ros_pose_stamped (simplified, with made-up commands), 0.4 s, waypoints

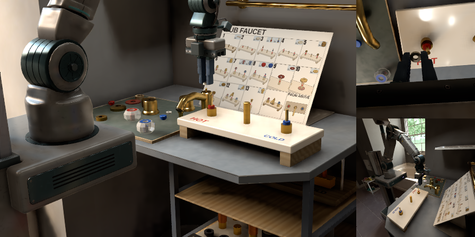R 542 -24 161, 1 0 -100, -1 -100 0, 17. Base. Camera -557 -961 496, 69 66 -30, 68 -73 -4
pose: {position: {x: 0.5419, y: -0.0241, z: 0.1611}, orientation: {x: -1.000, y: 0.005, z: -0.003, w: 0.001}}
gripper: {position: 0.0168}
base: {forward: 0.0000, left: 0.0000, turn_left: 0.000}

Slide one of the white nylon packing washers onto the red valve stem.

pose: {position: {x: 0.5382, y: -0.0341, z: 0.1546}, orientation: {x: -1.000, y: 0.009, z: -0.001, w: 0.001}}
gripper: {position: 0.0000}
